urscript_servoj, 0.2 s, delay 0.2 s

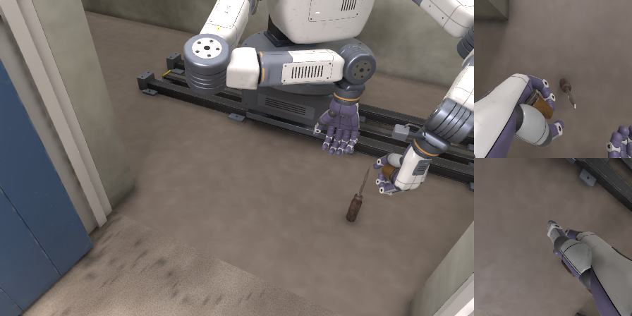R joints 70 37 -87 119 -114 92 132, 432 -147 200, 45 -51 -73, -45 58 -68, 0, tips 61 97 78, 24 82 107, 5 89 113, -14 88 110, -33 79 96. L joints 73 10 -90 65 -89 79 -130, 511 -30 163, -74 -9 -66, -67 15 73, 9, tips 15 -30 123, 22 -52 99, 3 -58 116, -12 -51 94, -20 -31 78. Torso joints 21. Base. Camera 977 -542 746, -71 22 -67, 29 96 1
servoj([1.2162, 0.6462, -1.5217, 2.0758, -1.9969, 1.6029, 2.3021]) # right
rq_move(255) # right
set_thumb([0.061, 0.097, 0.078]) # right
set_index([0.024, 0.082, 0.107]) # right
set_middle([0.005, 0.089, 0.113]) # right
set_ring([-0.014, 0.088, 0.110]) # right
set_little([-0.033, 0.079, 0.096]) # right
servoj([1.2825, 0.1802, -1.5766, 1.1358, -1.5522, 1.3837, -2.2626]) # left
rq_move(230) # left
set_thumb([0.015, -0.030, 0.123]) # left
set_index([0.022, -0.052, 0.099]) # left
set_middle([0.003, -0.058, 0.116]) # left
set_ring([-0.012, -0.051, 0.094]) # left
set_little([-0.020, -0.031, 0.078]) # left
set_torso([0.021])
set_base([0.000, 0.000, 0.0000])

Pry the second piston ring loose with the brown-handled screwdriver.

servoj([1.2151, 0.6458, -1.5175, 2.0698, -1.9872, 1.6033, 2.3043]) # right
set_thumb([0.064, 0.096, 0.080]) # right
set_index([0.023, 0.080, 0.105]) # right
set_middle([0.005, 0.084, 0.111]) # right
set_ring([-0.013, 0.079, 0.106]) # right
set_little([-0.032, 0.069, 0.091]) # right
servoj([1.2843, 0.1854, -1.5761, 1.1405, -1.5525, 1.3844, -2.2631]) # left
rq_move(255) # left
set_thumb([0.012, -0.037, 0.122]) # left
set_index([0.022, -0.052, 0.098]) # left
set_middle([0.003, -0.057, 0.116]) # left
set_ring([-0.011, -0.048, 0.091]) # left
set_little([-0.017, -0.032, 0.079]) # left
set_base([0.000, 0.000, -0.0004])
